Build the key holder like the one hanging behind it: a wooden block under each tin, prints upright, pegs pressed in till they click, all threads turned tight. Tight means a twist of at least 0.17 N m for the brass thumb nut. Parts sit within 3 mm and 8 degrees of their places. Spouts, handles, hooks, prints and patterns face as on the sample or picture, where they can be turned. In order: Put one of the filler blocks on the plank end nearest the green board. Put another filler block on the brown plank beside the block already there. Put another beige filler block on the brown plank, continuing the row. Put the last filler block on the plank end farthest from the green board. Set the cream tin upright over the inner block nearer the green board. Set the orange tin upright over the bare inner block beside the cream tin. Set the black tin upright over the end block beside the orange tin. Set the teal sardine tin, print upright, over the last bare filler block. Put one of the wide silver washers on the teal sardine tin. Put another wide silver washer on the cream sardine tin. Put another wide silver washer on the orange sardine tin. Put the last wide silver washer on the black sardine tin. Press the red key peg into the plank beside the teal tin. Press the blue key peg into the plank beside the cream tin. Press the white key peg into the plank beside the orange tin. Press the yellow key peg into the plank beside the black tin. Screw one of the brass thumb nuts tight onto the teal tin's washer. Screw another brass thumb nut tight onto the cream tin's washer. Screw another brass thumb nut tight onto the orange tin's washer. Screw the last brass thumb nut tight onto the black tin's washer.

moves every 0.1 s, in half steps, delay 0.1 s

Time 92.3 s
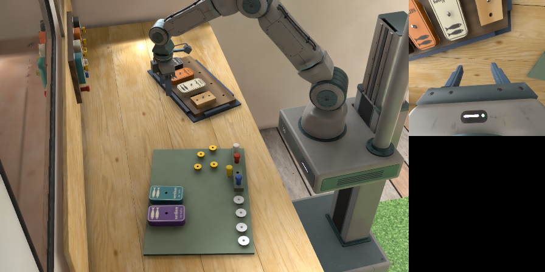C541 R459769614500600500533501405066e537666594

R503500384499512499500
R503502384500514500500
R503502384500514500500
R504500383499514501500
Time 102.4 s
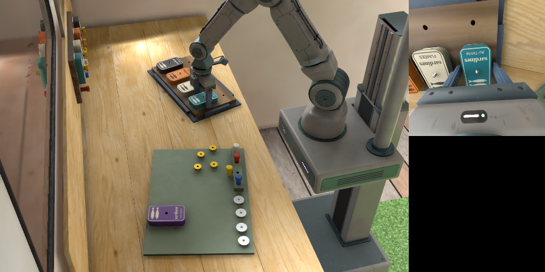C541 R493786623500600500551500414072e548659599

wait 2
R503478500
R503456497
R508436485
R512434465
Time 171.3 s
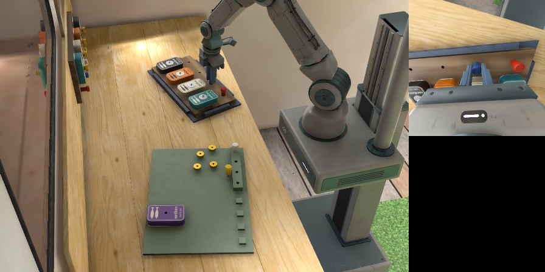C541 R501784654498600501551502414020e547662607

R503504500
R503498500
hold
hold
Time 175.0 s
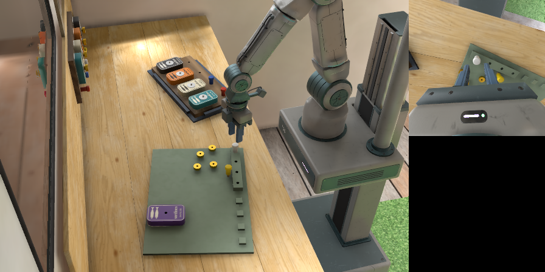C541 R520771555500600500551500414034e578644572

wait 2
R501518501
R501536501
R501550501
R503552500
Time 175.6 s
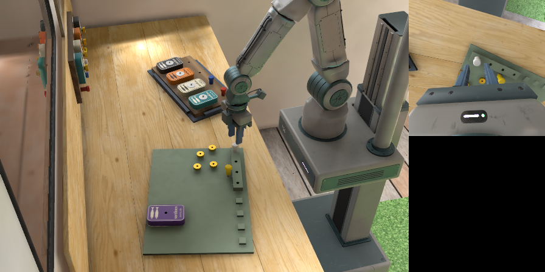C541 R520775556500600500551500414034e573646570

R503544500
R501530499
R501516501e471512483
hold
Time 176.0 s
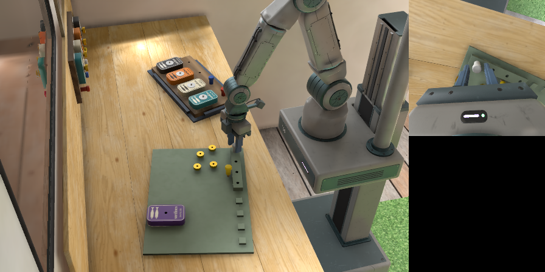C541 R520783555500600500551500414034e567648567

hold
R503500500500500500466
hold
hold
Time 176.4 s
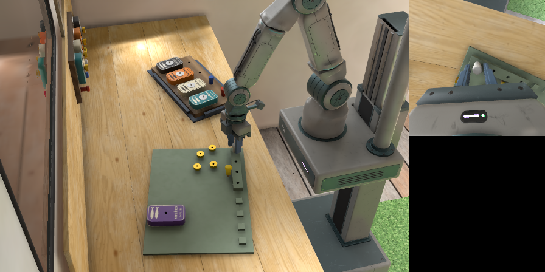C541 R520783556500600500551500414020e567648567

hold
hold
hold
R501480501500500500509
R501456501
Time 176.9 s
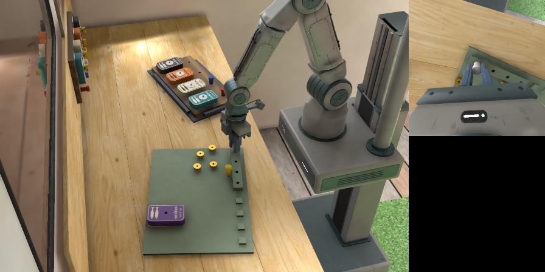C541 R520782556500600500551500414019e568648567

R501430504
R501420513501500501509
R494426541
R487444569
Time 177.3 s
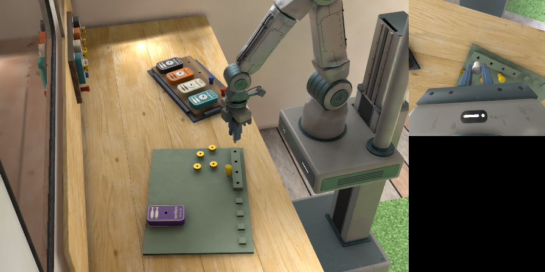C541 R519767559499600500551501414021e582644573

R477466594
R475484606
R473494611500500500500
R476500611
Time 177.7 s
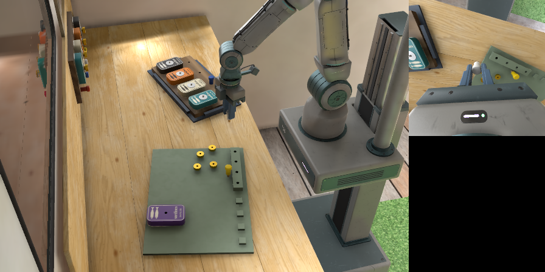C541 R514762579500600500551500414021e582643577

R475502609
R475502609
R473500611
R475500612
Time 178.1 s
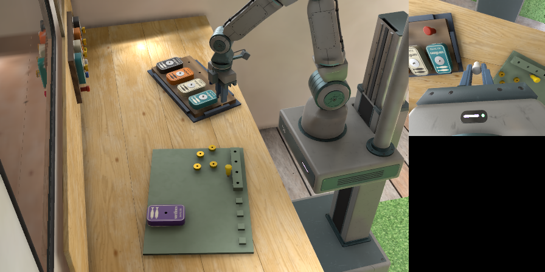C541 R508762601500600500551500414021e574645580

R475502612
R473502611
R475502609
R475500609
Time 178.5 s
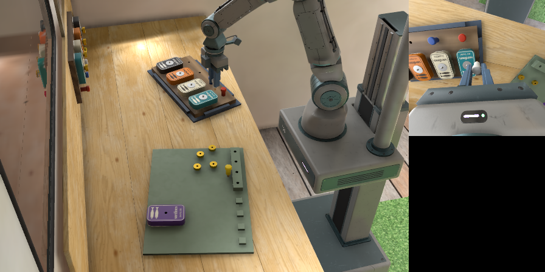C541 R502762624500600500551500414021e564649587

R475500609
R473502611
R473502611
R475502609
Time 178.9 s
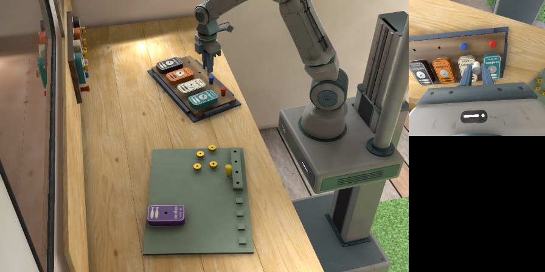C541 R496762647500600500551500414021e554655597

R476504608
R477512602
R479528590
R484544571
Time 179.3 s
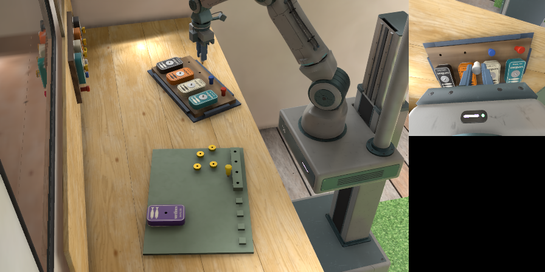C541 R491765667500600500551500414021e545664609

R491548543
R496542520
R501526504
hold
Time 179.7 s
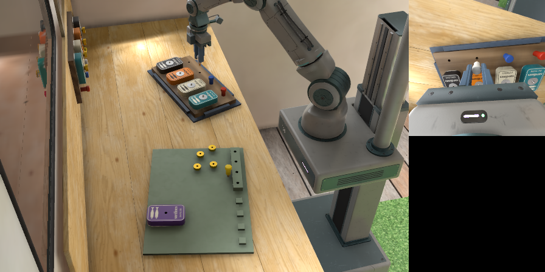C541 R489773673500600500551500414021e541670614

hold
hold
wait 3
R503516500499500501490
R503530500498500504500e479520503
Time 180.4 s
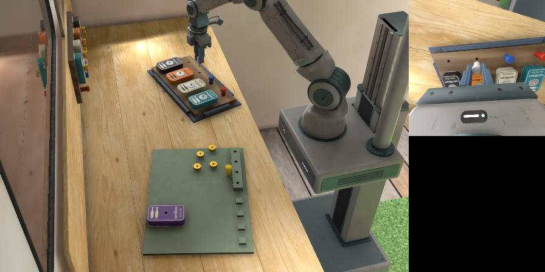C541 R489773673500600500551500414021e541670614

R503536500
R501530499501500504490
R501524499500500503491
R501518501500500503491
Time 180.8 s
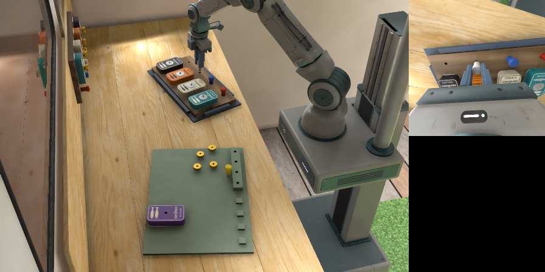C541 R490779673497600500551502414018e540672615

R501510501
R503504500500500500500
hold
hold
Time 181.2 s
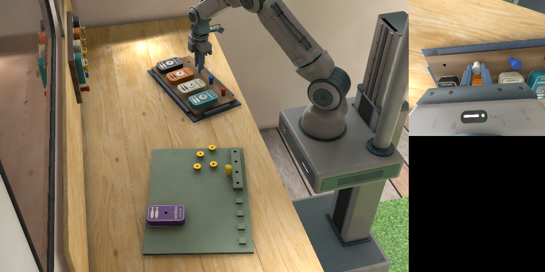C541 R489781673497600500551502414018e539672616

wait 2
R503514500
R503524500
R503532500
R503532500
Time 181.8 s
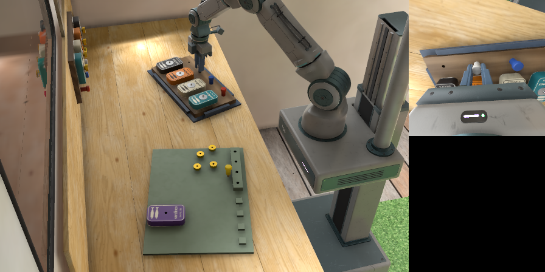C541 R489784673497600500551502414018e539674617

R503526500
hold
hold
R503514500
R503502500
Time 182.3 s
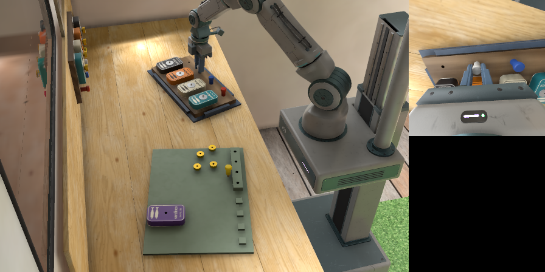C541 R489784673497600500551502414018e538674617

R503500500
hold
hold
R504500502500500500516
hold
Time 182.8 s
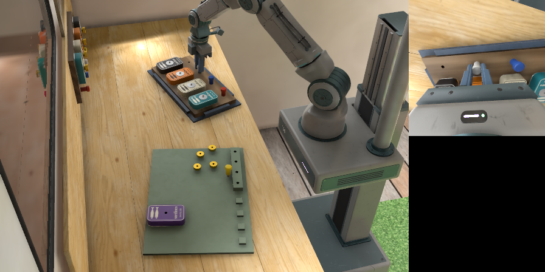C541 R489784673497600500551502414018e539673616

hold
hold
R501500499
hold
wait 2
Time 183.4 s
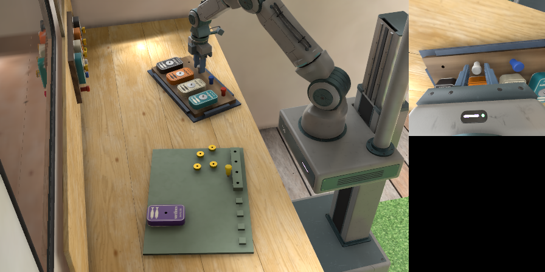C541 R490783673497600500551502414034e539673616

R503480500
R504458499
R505442487500500500500
R509442468
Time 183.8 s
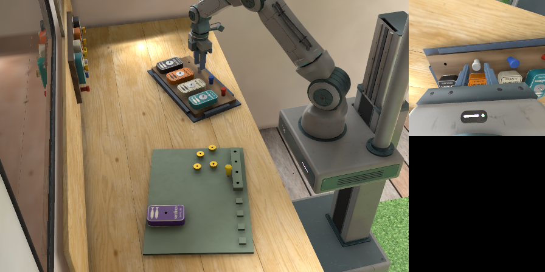C541 R490776672497600500551502414034e541670614

R512452435
R517468409
R518484392499500499500
R520494388
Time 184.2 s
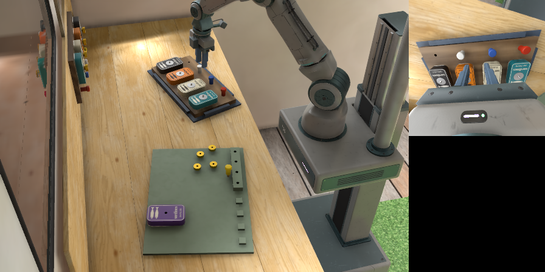C541 R492768656497600500551501414034e548660603

R520500388
R521502386
R520502388500500497500
R521502389
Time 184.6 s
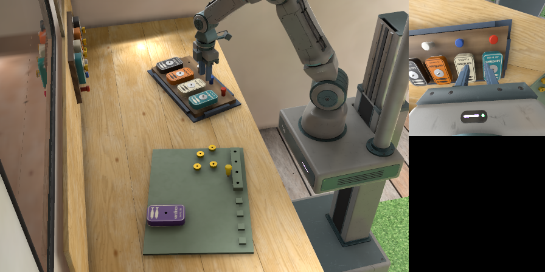C541 R496768632498600500551501414034e555653592

R520502388
R521502389e517486450
R520500388
R520500388
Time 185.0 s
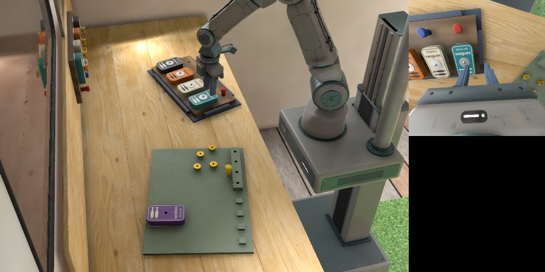C541 R500768609499600500551501414034e562649582

R521502389
R521502389
R520502388499500499500
R520500388
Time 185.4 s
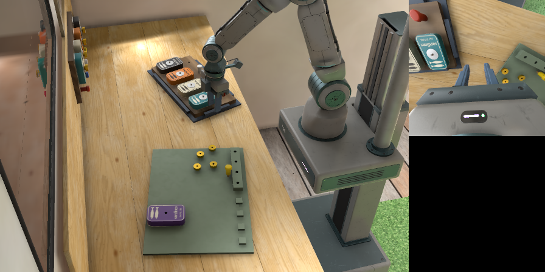C541 R504768586499600500551501414034e569646576

R520500391
R521502389
R520502388
R520500388
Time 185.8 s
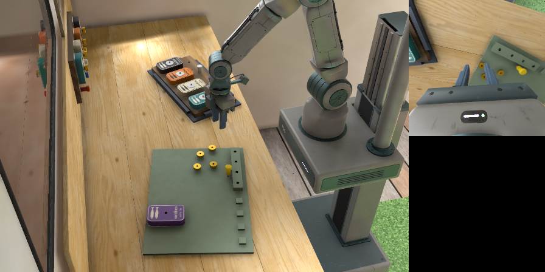C541 R508768563499600500551500414034e573646570

R520500391500500500500
R520502391
R518504395
R518506403
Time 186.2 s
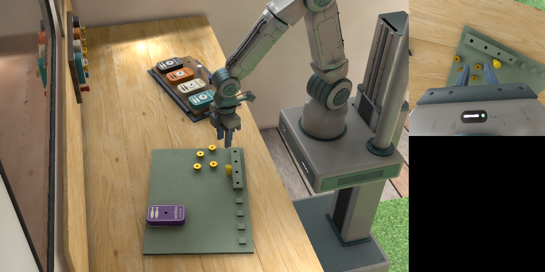C541 R511769541499600500551500414034e573646564

R513512428
R509514454
R505512479
hold
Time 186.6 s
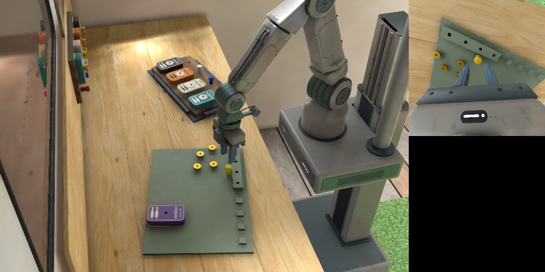C541 R513771530499600500551500414034e571648559

hold
hold
hold
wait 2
R501518501
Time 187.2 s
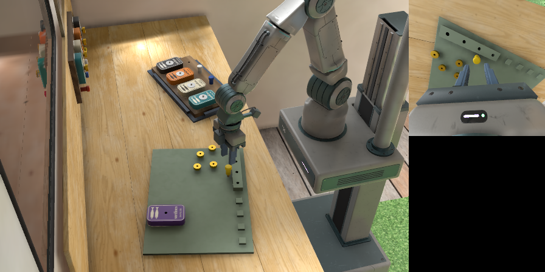C541 R513771530499600500551500414034e571648559

R503538503
R504552502
R503554500e454528464
R503546500
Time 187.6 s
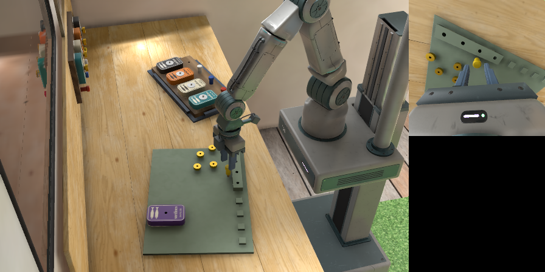C541 R513780530500600500551500414034e566651555

R503532500
R501516501500500500500
hold
hold
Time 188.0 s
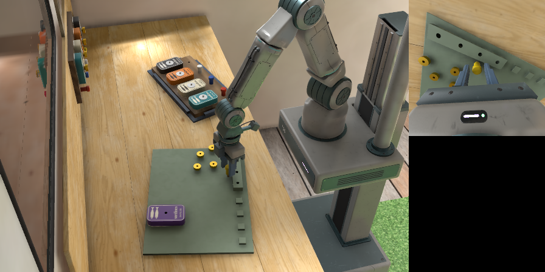C541 R513784530500600500551500414034e563652553

R503500500500500500466
hold
hold
hold
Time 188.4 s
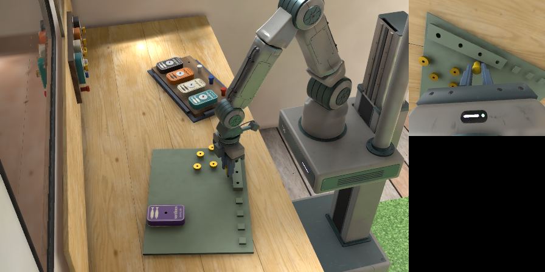C541 R513784530500600500551500414019e563652553

hold
hold
R501478501500500500509
R503452503
R503424506
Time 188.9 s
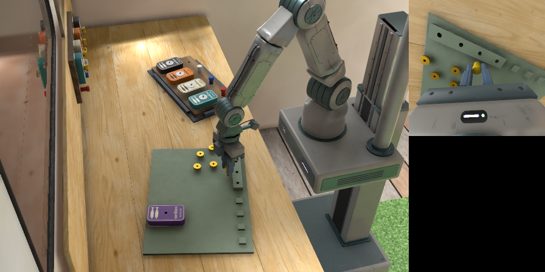C541 R513779530500600500551500414020e566651555

R499416517500500500509
R492426548
R486446580
R481468604
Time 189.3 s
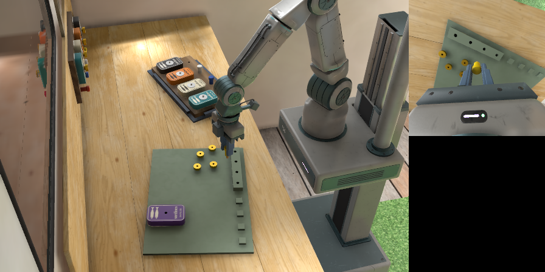C541 R511764539500600500551500414021e575646565

R479484614
R479496616
R480502618
R479502616
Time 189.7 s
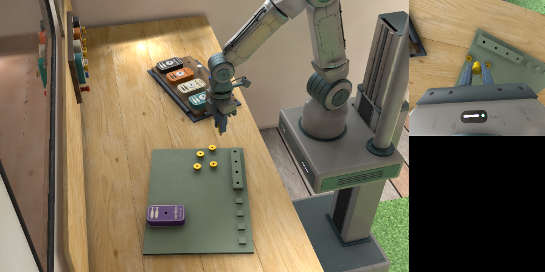C541 R506762562500600499551499414021e576645571

R477502618
R477500618
R477502618
R477502615
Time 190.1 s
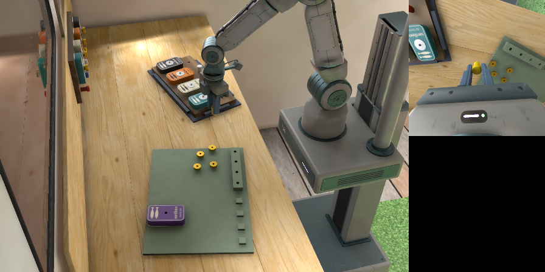C541 R501762586500600500551500414021e571646576

R477502615
R477500618
R477500618
R477502618
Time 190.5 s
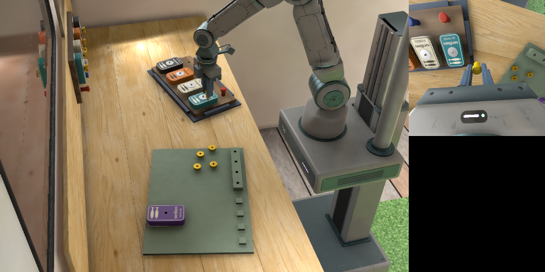C541 R496762610500600500551500414021e563649581

R477502615
R479500616
R479500616e436538542
R477500618e437544546
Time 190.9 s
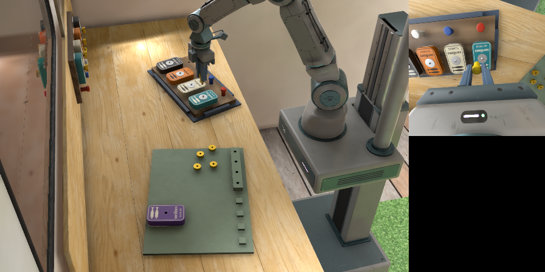C541 R491762634500600500551500414021e553654590

R476502616e439548552
R479502616e443552559
R479500616e446556562
R477500615e449560565
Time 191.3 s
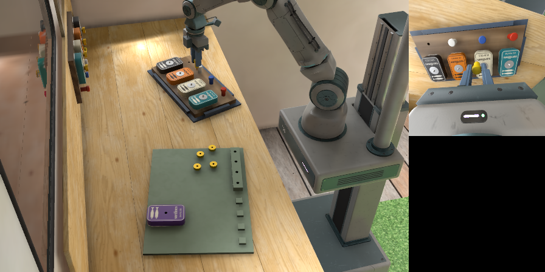C541 R486762658500600500551500414021e544663602

R477502615e453566570
R477506615e455574573
R479510611e459582574
R482526597e464584570
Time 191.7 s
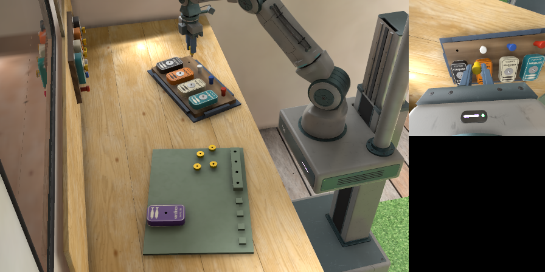C541 R480763681501600500551500414021e537676617

R486540580e469582561
R490548549
R496544522
R501528504
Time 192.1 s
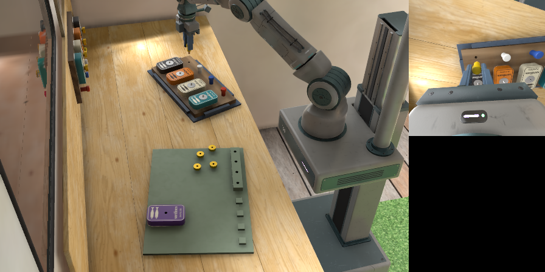C541 R478772692500600500551500414021e533687626

hold
hold
hold
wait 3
R501518499500500503490
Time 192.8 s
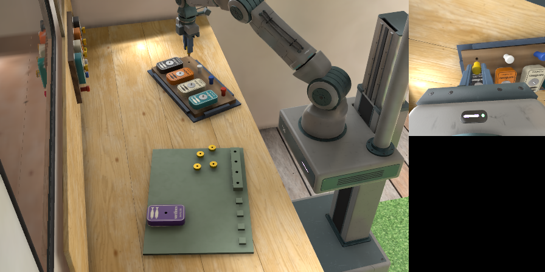C541 R478773692500600500551500414021e533687627

R501534499
R501538499503502503500
R501530501
R503520500501500501500
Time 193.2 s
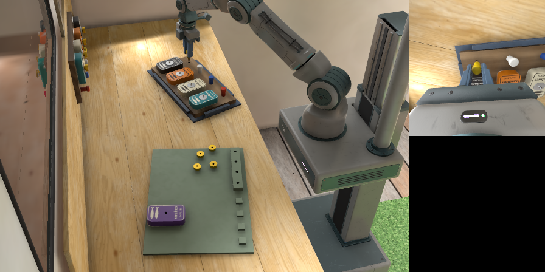C541 R478779692498600501550502414020e532688627

R503518500
R503512500
hold
hold
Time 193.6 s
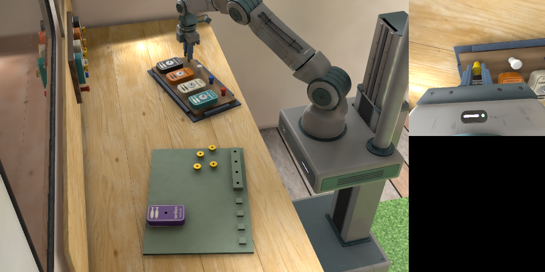C541 R478781692498600501551502414019e532689627

R503514500
R503526500
R503534500
R503534500
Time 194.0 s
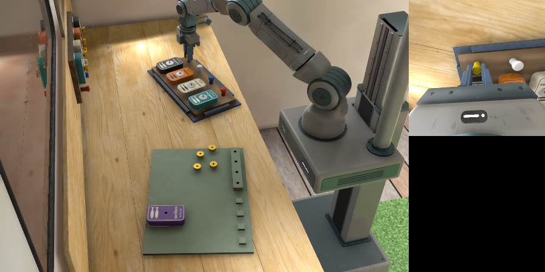C541 R478784692498600501551502414019e532690628

R503528500
hold
hold
R501522499
R501514499
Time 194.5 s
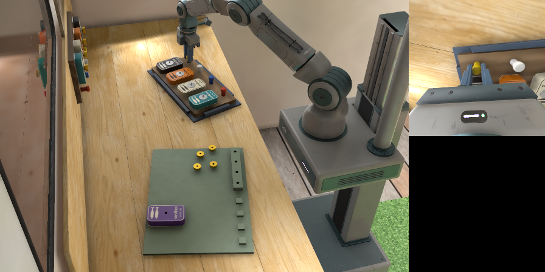C541 R478784692498600502551503414019e531690628

R501506499
R503502500
R503500500
hold
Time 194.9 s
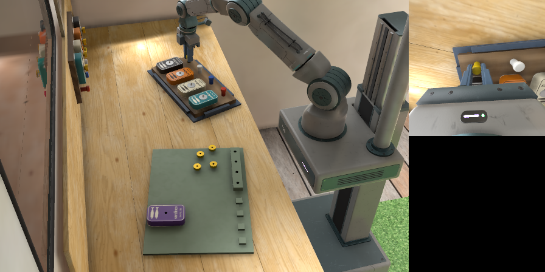C541 R478784692498600501551502414019e532690628

hold
R503500500500500500515
hold
hold
hold
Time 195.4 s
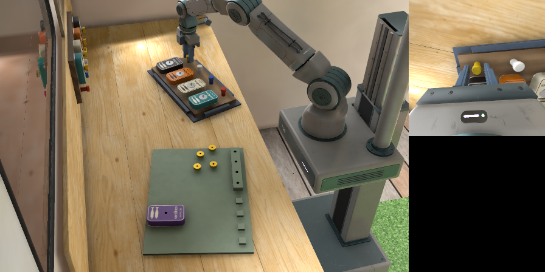C541 R478784692498600501551502414034e532690628

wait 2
R501480499
R503458497
R505440485
R510442467
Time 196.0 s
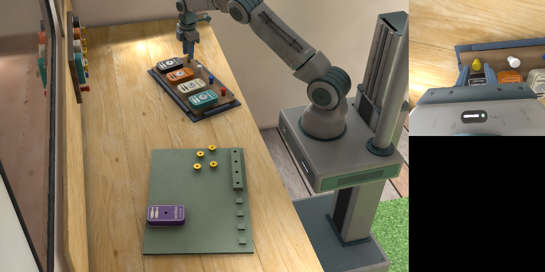C541 R478776691498600501551502414034e533686626

R513454434499494499500
R517470406499488499503e506442430
R521486389500482500500e509442424
R523494385500480500500
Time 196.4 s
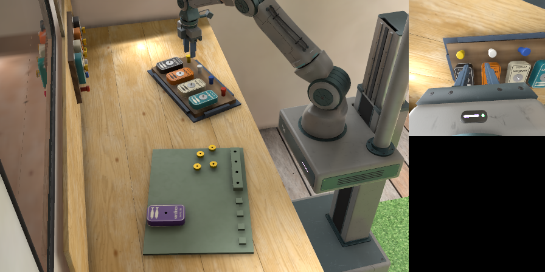C541 R481769674498600501557502418037e537673613

R523500385499480499500
R521502386499480499500
R521502386499478499500
R521500386499476499500
